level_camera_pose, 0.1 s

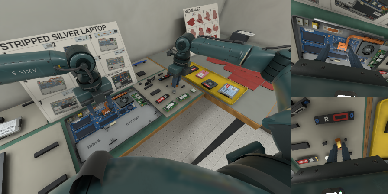R 157 385 468, 0 100 0, 76 0 65, 15. L -171 357 283, 0 100 1, 78 0 62, 58. Base. Head -20 46. Camera 401, 0 72 70, 100 0 0
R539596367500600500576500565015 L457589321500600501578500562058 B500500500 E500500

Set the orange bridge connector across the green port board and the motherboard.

R539596367500600500576500565007 L452587312500600501579500561018
